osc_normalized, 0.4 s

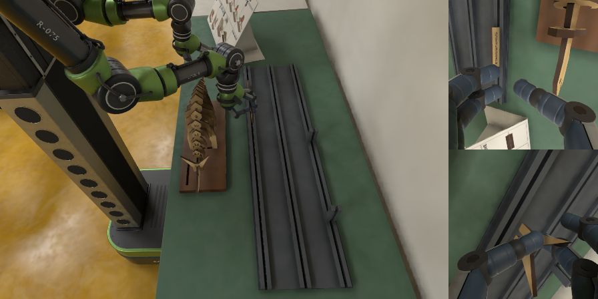R 479 51 73, 46 17 -87, 67 59 46, 6, tips 0 11 134, 12 46 147, -12 21 150. L 341 203 156, 50 1 -87, -87 -1 -50, 13, tips 0 -1 140, 12 -32 147, -12 -29 147. Base. Camera 451 -653 810, -6 59 -80, 100 0 -7

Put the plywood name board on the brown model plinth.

[-0.194, -0.368, 0.412, 0.021, 0.124, 0.457, 1.00, 0.000, 0.000, 0.000, 0.000, 0.000, 0.000, 0.000, 0.000, 0.000, 0.208, 0.017, -0.101, 0.000, 0.000, 0.000, 0.80, 0.000, 0.000, 0.000, 0.000, 0.000, 0.000, 0.000, 0.000, 0.000, 0.000, 0.000, 0.000]
